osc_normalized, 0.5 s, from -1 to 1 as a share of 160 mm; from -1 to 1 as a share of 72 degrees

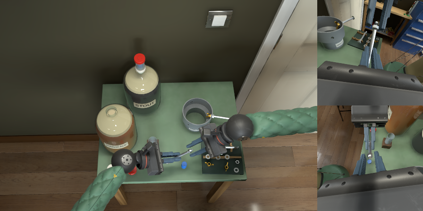R 636 184 191, 0 70 -71, 98 16 15, 23. L 636 239 141, 0 -94 -34, -100 0 0, 8. Base. Camera 299 372 1297, 44 -8 -90, -19 -98 0

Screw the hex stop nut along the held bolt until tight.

[0.000, 0.000, 0.001, 0.001, -0.495, 0.498, 0.59, 0.000, 0.000, 0.000, 0.000, 0.000, 0.000, 1.00, 0.000, 0.000, 0.000]
